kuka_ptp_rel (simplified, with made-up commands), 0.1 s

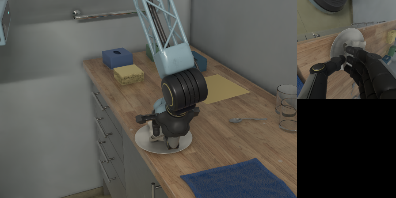R joints 32 67 -21 87 -128 -69 14, 591 -353 78, 7 61 -79, 9 79 61, 0, tips 0 -15 177, 30 6 178, 0 8 180, -30 2 178. Torso joints 777. Camera 293 -1194 638, 25 86 -45, 96 -29 -2

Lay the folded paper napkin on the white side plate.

PTP_REL {A1 0.70, A2 0.51, A3 0.64, A4 -0.64, A5 -0.52, A6 0.30, A7 0.16}
